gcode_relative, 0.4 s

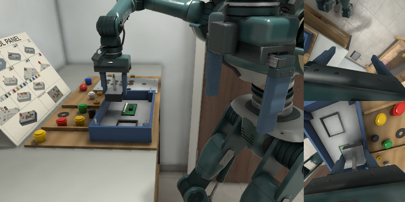R 432 -187 105, 0 -1 -100, 91 -42 0, 55. L 335 289 256, 0 0 -100, 0 100 0, 110. Base. Camera 546 537 401, -29 -86 -42, -95 32 -1

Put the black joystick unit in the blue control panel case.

T1 G91 G1 X-8.7 Y83.6 Z-27.9 A0.1 B0.2 C2.1 S45.5
